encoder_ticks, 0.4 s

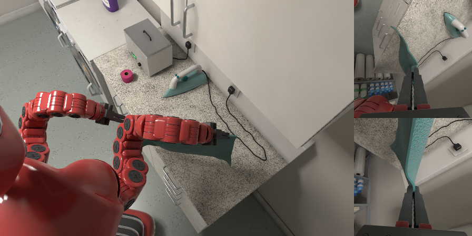R joints 34 17 -33 36 -93 -33 -8, 455 -534 376, 37 -61 -70, 92 15 35, 3. L joints -18 15 29 35 100 -32 -14, 469 -129 334, 24 -63 -74, 94 -2 33, 3. Torso joints 835. Camera 14 -415 1290, 47 8 -88, 18 -98 0
2431,2243,1674,2455,994,1667,1951,3,1849,2214,2377,2447,3181,1681,1893,3,835

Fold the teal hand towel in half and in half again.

2546,2231,1632,2449,1042,1658,1930,0,1853,2223,2359,2452,3233,1671,1860,0,834
